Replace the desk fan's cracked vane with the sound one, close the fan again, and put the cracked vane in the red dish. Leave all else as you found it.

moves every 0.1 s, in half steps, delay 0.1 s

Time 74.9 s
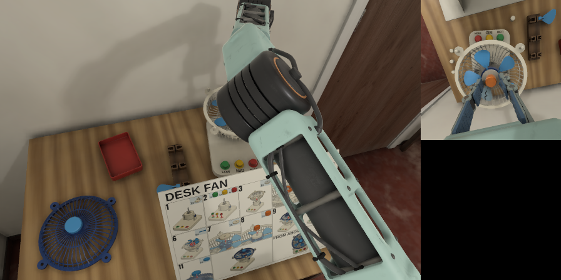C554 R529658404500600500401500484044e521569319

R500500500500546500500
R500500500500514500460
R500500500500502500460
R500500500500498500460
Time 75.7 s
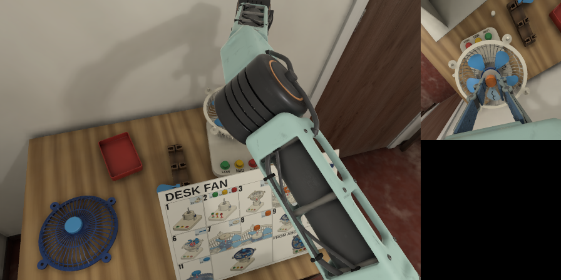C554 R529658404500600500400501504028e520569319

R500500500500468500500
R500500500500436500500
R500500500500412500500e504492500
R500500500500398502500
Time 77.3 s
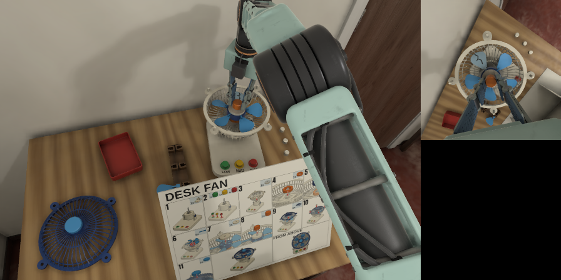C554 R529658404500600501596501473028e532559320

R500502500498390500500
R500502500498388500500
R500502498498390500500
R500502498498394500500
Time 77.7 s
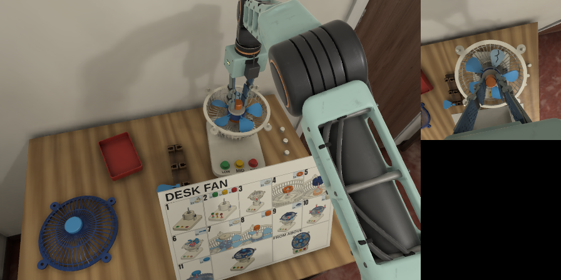C554 R529658404500600500585500553028e536558322

R500502498498392500500
R500504498498390502500
R500504498498390502500e516500505
R500504500498392500500
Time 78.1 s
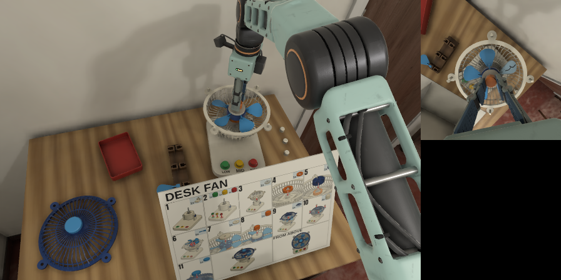C554 R529658404500600500518500598028e540557323

R500504500498392500500
R500504500498392502500
R500504500498390502500
R500504500498390502500
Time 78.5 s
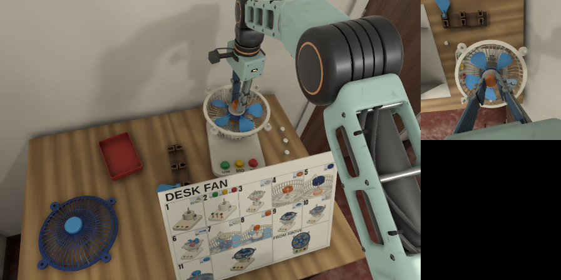C554 R529658404500600500432500573028e545556324

R500504500498390500500
R500504500498394500500
R500504500498406500500
R500504500498420500500
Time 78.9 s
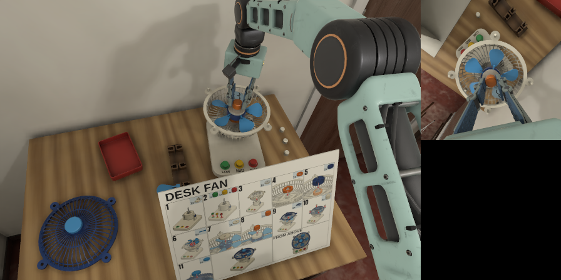C554 R529658404501600500401501514028e550556325

R500500500498454500500
R500498500
R500498500500498500500
hold
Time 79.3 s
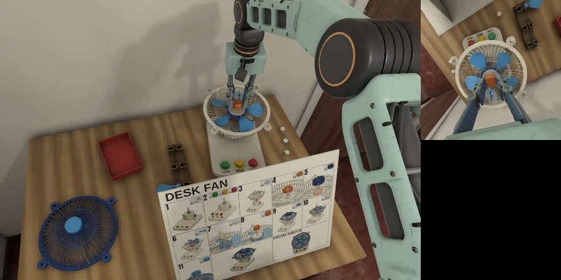C554 R529657404501600500400501493028e551556325

hold
hold
R500482500
R504464496500504500500
R527456479500516500500e509452476
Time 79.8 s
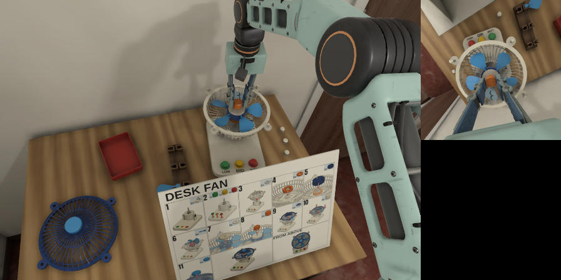C554 R529655404501600500400501494028e551554324

R551460460500530500500e517432463
R572470440500544502500
R582484429498552500500
R591490425498556500500
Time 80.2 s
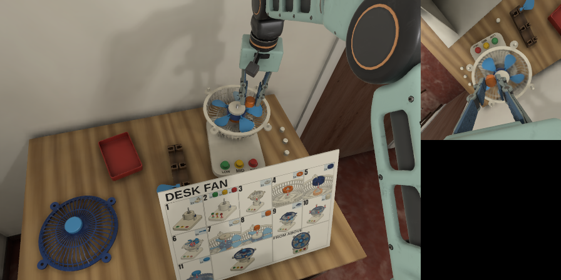C554 R541647394500600501402500520028e557538314

R589498425498556500500
R574528436498546500500
R556562454498534498500
R541592465498526498500
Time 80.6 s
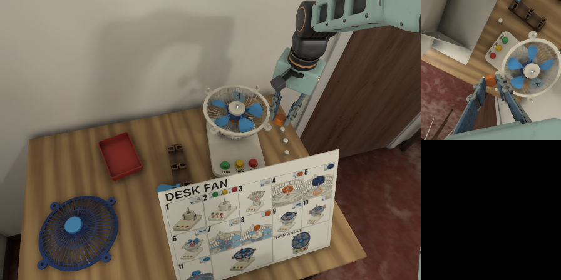C554 R559651379500600500416500555028e562530308

R529604475500520498500e499536534
R525610479500516500500e499546540
R523610481500514500500
R521600485500512500500
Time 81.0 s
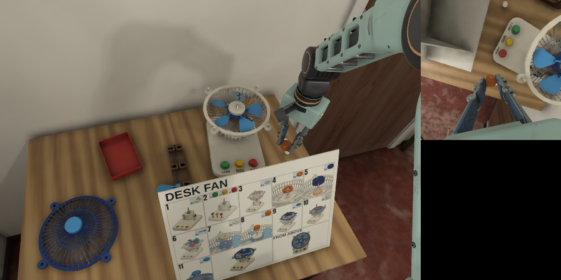C554 R566674373500600499426501567028e563540317

R514590486502508500500
R508572492502504500500
R502552496
R500534500
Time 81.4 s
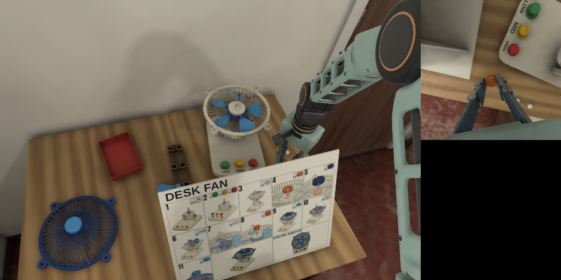C554 R568692371500600500429500571028e565550323

R500524500
R500512500
R500504500500500500517
hold
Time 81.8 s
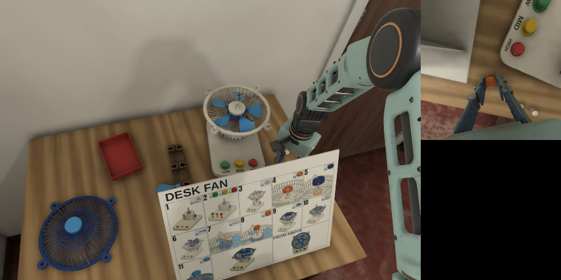C554 R568696371500600500429500571028e565552324

hold
hold
hold
hold
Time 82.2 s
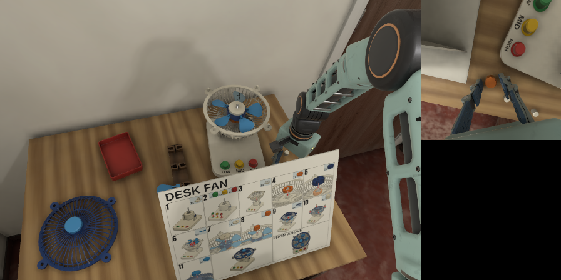C554 R568697371500600500429500571045e565553325

R500478500
R500454500500500500525
R500430500500502500500
R498416500e489444464
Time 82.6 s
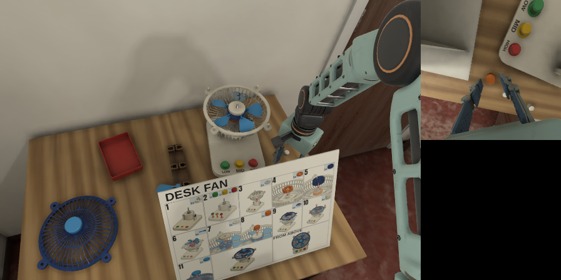C554 R568688371500600500430500571058e565546321

R496402504500502500500
R494392506500502500500
R494392506498504500500
R488394512498508500500
